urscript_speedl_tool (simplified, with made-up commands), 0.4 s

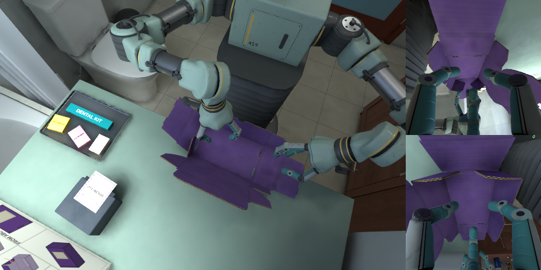R 77 650 293, 19 98 -8, 82 -12 56, 63, tips 0 -40 147, 34 20 147, -34 20 147. L 259 635 202, -59 80 10, 9 19 -98, 48, tips 0 30 146, 31 -18 147, -26 -15 147. Base. Camera 745, 4 92 40, 100 -4 0

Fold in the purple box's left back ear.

right: speedl(in_tool([0.016, -0.013, 0.120, 0.00, 0.00, 0.00]), a=5)
right: rq_move(141)
right: set_thumb([0.000, 0.000, 0.000])
right: set_index([0.000, 0.000, 0.000])
right: set_middle([0.000, 0.000, 0.000])
left: speedl(in_tool([0.033, 0.158, 0.105, 0.08, -0.54, -0.09]), a=5)
left: rq_move(176)
left: set_thumb([0.000, -0.003, 0.000])
left: set_index([-0.007, 0.004, -0.002])
left: set_middle([-0.002, 0.001, -0.001])
set_base([0.000, 0.000, 0.000])
